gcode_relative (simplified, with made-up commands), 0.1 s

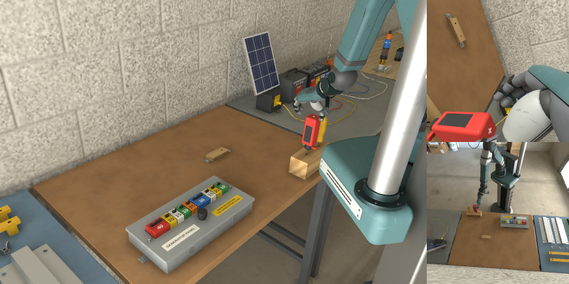R 526 45 1048, 32 -37 -87, 78 63 2, 63, tips 15 8 124, 21 86 125, 4 86 125. Base. Camera -533 564 1588, 85 -15 -50, -16 -99 2

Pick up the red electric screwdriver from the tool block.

G91 G1 X4.3 Y-3.7 Z-8.7 A0.0 B0.2 C-0.4 S63.3
